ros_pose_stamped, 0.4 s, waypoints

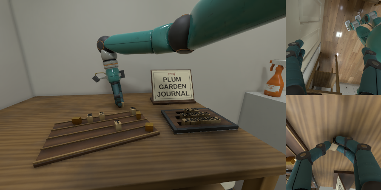R 595 -357 25, -14 -10 -99, 82 -56 -6, 11, tips 0 -14 146, 12 13 146, -12 14 148. L 193 339 275, 1 0 -100, -50 -87 -1, 126, tips 0 75 145, 12 -74 147, -12 -74 147. Base. Head -46 16. Camera 169 -67 200, 67 -69 -27, -72 -70 0
right_pose: {position: {x: 0.5950, y: -0.3573, z: 0.0246}, orientation: {x: 0.881, y: 0.466, z: -0.083, w: 0.012}}
right_gripper: {position: 0.0109}
right_thumb: {thumb_x: 0.0000, thumb_y: -0.0143, thumb_z: 0.1460}
right_index: {index_x: 0.0115, index_y: 0.0134, index_z: 0.1465}
right_middle: {middle_x: -0.0115, middle_y: 0.0141, middle_z: 0.1476}
left_pose: {position: {x: 0.1935, y: 0.3391, z: 0.2752}, orientation: {x: -0.966, y: 0.260, z: -0.003, w: 0.003}}
left_gripper: {position: 0.1261}
left_thumb: {thumb_x: 0.0000, thumb_y: 0.0751, thumb_z: 0.1454}
left_index: {index_x: 0.0115, index_y: -0.0741, index_z: 0.1465}
left_middle: {middle_x: -0.0115, middle_y: -0.0741, middle_z: 0.1465}
base: {forward: 0.0000, left: 0.0000, turn_left: 0.000}
head: {pan: -0.799, tilt: 0.276}

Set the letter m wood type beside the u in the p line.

right_pose: {position: {x: 0.5951, y: -0.3574, z: 0.0265}, orientation: {x: 0.881, y: 0.467, z: -0.083, w: 0.012}}
right_gripper: {position: 0.0000}
right_thumb: {thumb_x: 0.0000, thumb_y: -0.0073, thumb_z: 0.1430}
right_index: {index_x: 0.0115, index_y: 0.0079, index_z: 0.1448}
right_middle: {middle_x: -0.0115, middle_y: 0.0055, middle_z: 0.1441}
